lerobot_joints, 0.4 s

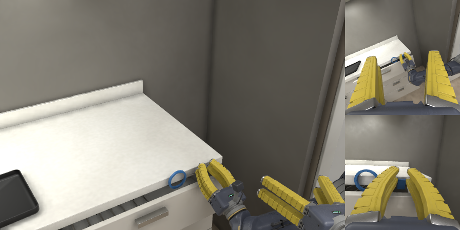R joints 14 -2 -30 79 44 95 66, 619 -204 7, 60 -70 39, -74 -67 -6, 19. L joints 9 21 -1 144 -126 78 -53, 426 88 204, 42 -90 -7, -89 -40 -20, 110. Camera 582 704 696, 13 -86 -49, -99 -15 0
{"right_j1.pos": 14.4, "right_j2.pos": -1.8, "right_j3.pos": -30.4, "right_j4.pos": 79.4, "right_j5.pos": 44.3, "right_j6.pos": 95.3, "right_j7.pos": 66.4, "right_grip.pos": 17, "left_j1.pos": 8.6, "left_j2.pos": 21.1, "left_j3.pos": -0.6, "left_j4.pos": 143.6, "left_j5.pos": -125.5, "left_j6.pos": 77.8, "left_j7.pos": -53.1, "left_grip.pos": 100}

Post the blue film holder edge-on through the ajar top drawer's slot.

{"right_j1.pos": 14.4, "right_j2.pos": -1.8, "right_j3.pos": -30.4, "right_j4.pos": 79.2, "right_j5.pos": 44.3, "right_j6.pos": 95.4, "right_j7.pos": 66.5, "right_grip.pos": 37, "left_j1.pos": 8.6, "left_j2.pos": 21.1, "left_j3.pos": -0.6, "left_j4.pos": 143.6, "left_j5.pos": -125.5, "left_j6.pos": 77.8, "left_j7.pos": -53.1, "left_grip.pos": 100}
